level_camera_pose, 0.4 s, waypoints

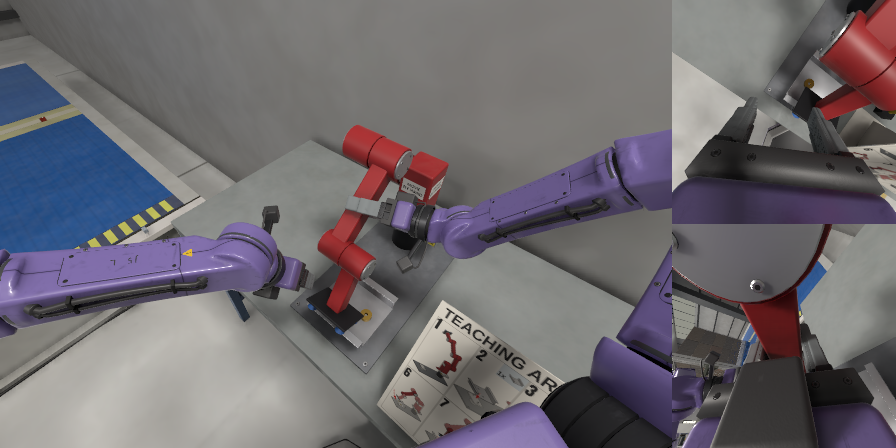R 45 433 442, -85 17 49, 44 75 50, 44. L -91 508 316, 16 90 42, 96 -4 -28, 72. Base. Head -18 48. Camera 747, 0 74 67, 100 0 0
R511608360415517549544575550044 L477627329516590542596496472072 B500500500 E500500

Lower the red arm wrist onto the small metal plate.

R511609361415518549545573551034 L499630324533587538576500435072 E501500
